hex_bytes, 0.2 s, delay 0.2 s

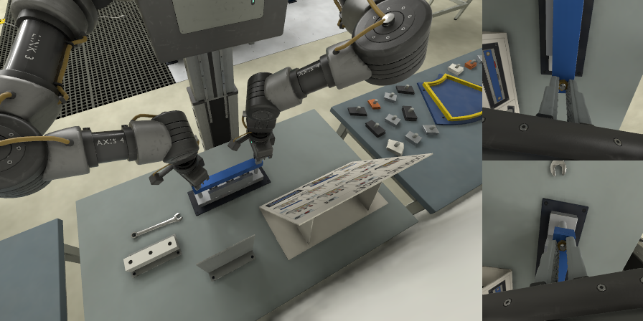R -151 611 296, 0 100 0, -76 0 65, 12. L 48 612 392, 1 100 0, -28 0 96, 12. Base. Camera 741, -1 85 53, 100 1 0

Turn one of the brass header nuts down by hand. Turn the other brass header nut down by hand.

80080080080080083AFFB8008008007FE7FF83BFFB800800800
